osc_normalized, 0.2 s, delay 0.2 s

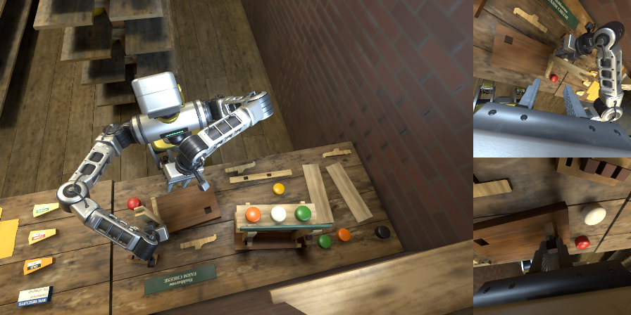R 436 -184 128, -43 1 -90, -3 -100 0, 19. L 377 -40 372, 6 -43 -90, 13 -89 43, 46. Base. Camera 673 37 1119, -40 18 -90, 35 94 4

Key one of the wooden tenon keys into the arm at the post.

[0.000, 0.001, -0.034, 0.000, 0.000, 0.000, 0.99, 0.000, 0.000, 0.000, 0.000, 0.000, 0.000, 0.16, 0.000, 0.000, 0.000]
